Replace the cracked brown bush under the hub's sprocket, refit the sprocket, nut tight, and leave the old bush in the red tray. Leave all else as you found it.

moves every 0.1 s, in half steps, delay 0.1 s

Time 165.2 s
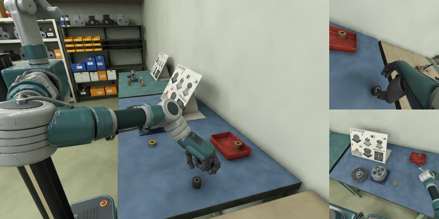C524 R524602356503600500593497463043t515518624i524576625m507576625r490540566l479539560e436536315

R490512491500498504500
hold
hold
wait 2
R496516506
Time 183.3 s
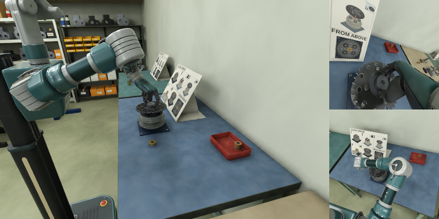C524 R478586457500600499590500456035t515521624i525571625m507572625r490543556l478542551e467510392

R496508502t502518496i498491498m500491497
R496502502t501500500i500501500m500500501
Rt500499500m500501500
Rt500498500i500502500m500501500
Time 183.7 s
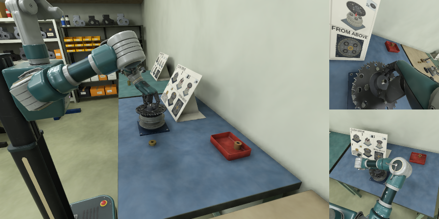C524 R478588457500600500590500456037t515520624i525572625m507573626r490543556l478542551e468512392

Rt500498500i500502500m500502500
Rt500497500i500503500m500503500
Rt500492500i500509500m500509500r500498504l501498502
Rt500494500i499507500m500508499r500499504l500499503
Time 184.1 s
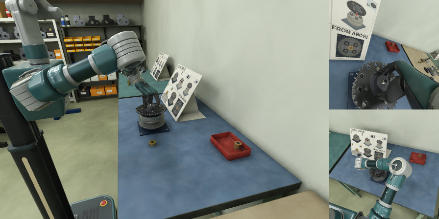C524 R478588458500600499590500456044t515517624i525575625m507576626r490543556l478542551e468512392

Rt500497500i499504500m499503499r500498507l501498506
Rl500499504
R498494501t500504500i500496500m499495500r500499506l501499505
R498480501t501508500i499497500m500498500r500500503
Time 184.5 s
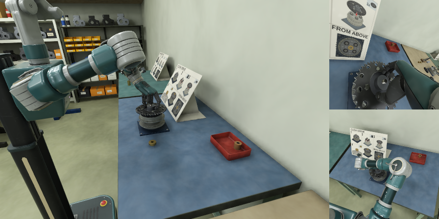C524 R478588457500600499590500456054t515513624i524581625m506581625r490541562l479540556e468512392

R498466501t500501500i500499500r500500503
R496458500500498500500t500505500i500497500m500498500r500500501
R497458493500490500500t500498500i500499500m500499500
R497462473500472500500
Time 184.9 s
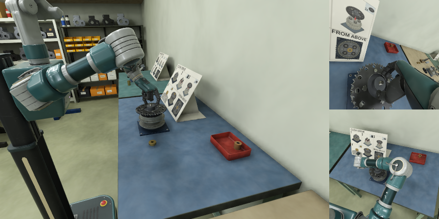C524 R478583457500600499590500456047t515517624i524578626m506579625r490540566l479539559e467509391

R501470447500454500500e489480400
R501480417500440500500
R500494400500434500500
R501514393500432500500
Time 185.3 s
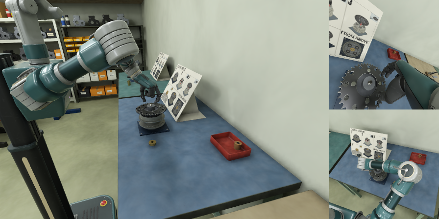C524 R479577448499600499598500483047t515516624i524577626m506578625r490540566l479539559e464505373

R501530397499434498500
R500550406499438498500
R499566418499444498500
R499582433500452500500
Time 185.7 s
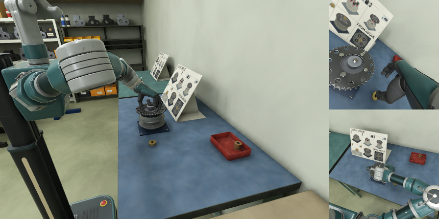C524 R479582427500600500596500528047t515516624i524577626m506578625r490540566l479539559e455517339

R499590448500460500500e448566427
R499590468500470500500e467550455
R498580481500480500500e482544473
R499564492500488500500e492540486
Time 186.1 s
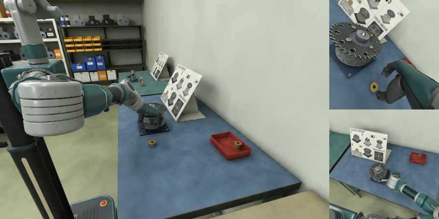C524 R479599416500600500584500554047t515516624i524577626m506578625r490540566l479539559e446530323

R498542496499492498500
hold
R496504502
hold
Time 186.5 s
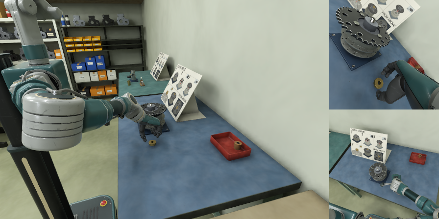C524 R479609414500600499580500560047t515516624i524577626m506578625r490540566l479539559e445535322

hold
hold
R503514503
R509528505
R509534505
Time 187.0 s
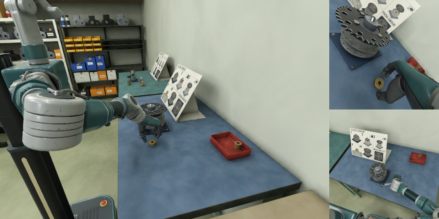C524 R480611415500600500580500560047t515516624i524577626m506578625r490540566l479539559e445536322

R502528504t500503500i500497500m500498500
R498518501t500508500i500491500m500492500
R497510499t500512500i500488500m500488500
Rt500502500i500499500m500499500
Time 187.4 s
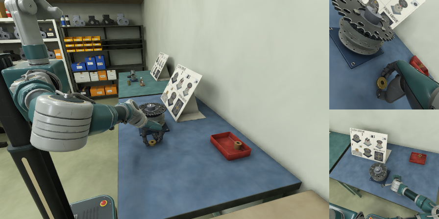C524 R481616415500600500580500560038t515520625i524572626m506573625r490540566l479539559e447538324

Rt500506499i500498499m500499499r500500499l500500499
Rt501511497i499495498m500498498r500500497l500500497
Rt501516496i499492498m500493498
Rr500500497
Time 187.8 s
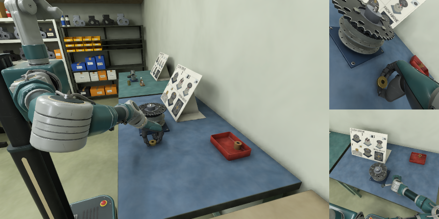C524 R481616415500600500580500560030t515525624i524570625m506570624r490540564l479539557e447538324

Rt501515496i499490498m500493498r500500497l501501498
Rl501501498
R497494503r500500497l501501498
R497484503r500500497l500500498
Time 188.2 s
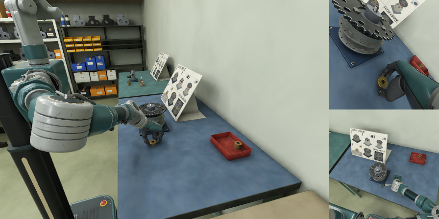C524 R481616415500600500580500560029t515525624i524569625m506570624r490540561l479540555e447538324

R497470503
R496456502500498500500t502515496r500501497l500500498
R498438505500496500500
R498418510500494500500
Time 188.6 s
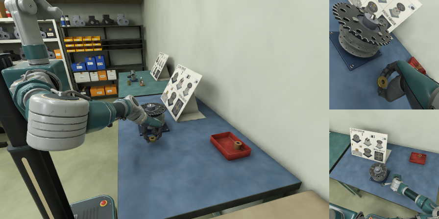C524 R481610415500600500580500560029t515525624i524569625m506570624r490541558l479540553e446536323

R496400521500490500500r499501499l500501499e491460495
R494390531500488500500e499452507
R495390548500484500500e511448521
R493398564500480500500r500501499l500501499e522448536
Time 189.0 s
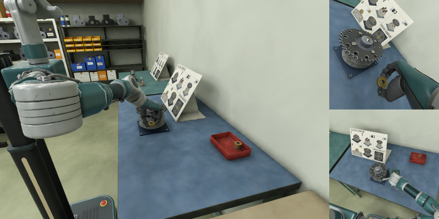C524 R481590419500600500576500566029t515525624i524569625m506570624r490542557l478541551e445529323

R490414583500474500500e535446555
R489432599500470500500e544448570
R489458610500468500500e551458582
R489480614500466500500e553472591
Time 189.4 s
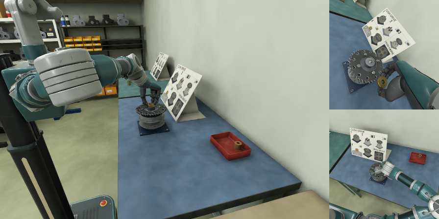C524 R479575436500600500562500578029t515525624i524569625m506570624r490542556l478542551e452518333

R489504605500466500500e548488584
R491520585502470499500e538504568
R494530555502478499500
R494532527502486499500
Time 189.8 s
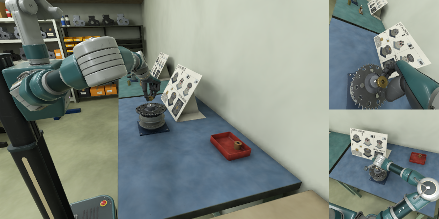C524 R478576456500600499544500590029t515526624i524569625m506570624r490542556l478542551e461514351

R495526509
hold
hold
hold
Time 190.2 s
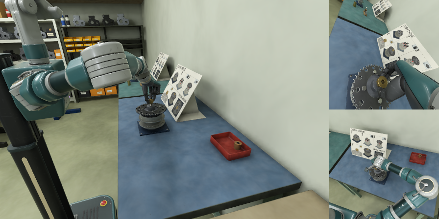C524 R477580457500600500540500592029t515526624i524569625m506570624r490542556l478542551e463517354

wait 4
R498500501
R502502499
R504504498t503515497r500501500
R502508499
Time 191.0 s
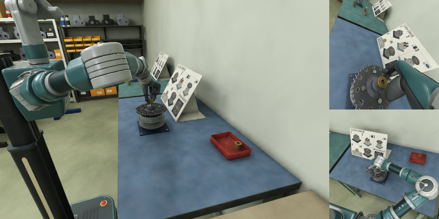C524 R478581457500600500540500592029t515525624i524569625m506570624r490542556l478542551e463517354

R498510501
R496510502
R496510502
hold
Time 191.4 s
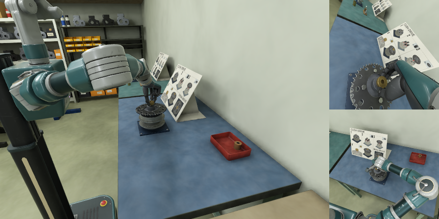C524 R478583457500600500540500592029t516525624i524569625m506569624r490543556l478542551e464518354

hold
R496500502500504500500
R496502502500526500500
R496502502500554500500
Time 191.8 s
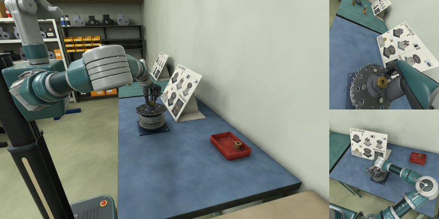C524 R478583457500600500546500589029t516525624i524569625m506569624r490543556l478542551e464518354

R496504502498582501500e514500537
R497504503500602500500
R497504503500614500500
R497504503500618500500
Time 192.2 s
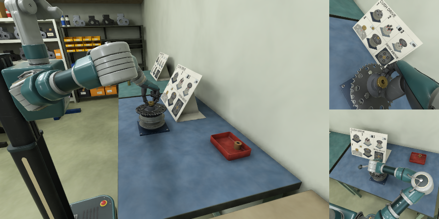C524 R478583457500600500585500553029t515525624i524569625m506569624r490543556l478542551e466517361

R497504503500620500500e511476615
R496504502500620500500e501474617
R498504501498618501500
R498504501498618501500e487480606
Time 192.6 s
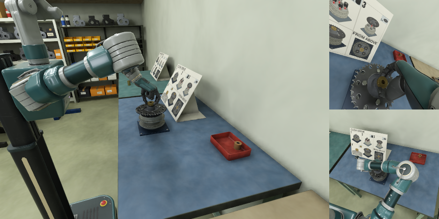C524 R478583457500600501597500475029t515525624i524568625m506569624r490543556l478542551e468512382

R498504501498620501500e481476598
R498502501498620501500
R498502501499620503500
R497504499501618502500
